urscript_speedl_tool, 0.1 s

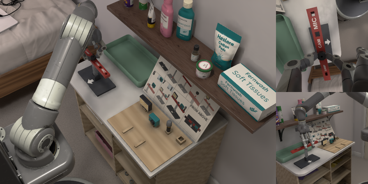R -237 1185 1263, 0 100 0, -93 0 -36, 23, tips 0 -25 175, 30 112 167, 0 21 177, -30 107 171. Camera 1371, 0 76 65, 100 0 0

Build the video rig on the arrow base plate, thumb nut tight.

speedl(in_tool([-0.002, -0.002, 0.000, -0.01, 0.00, 1.94]), a=5)
rq_move(241)
set_thumb([0.000, 0.000, 0.000])
set_index([0.000, -0.022, 0.016])
set_middle([0.000, 0.000, 0.000])
set_ring([0.000, 0.000, 0.000])
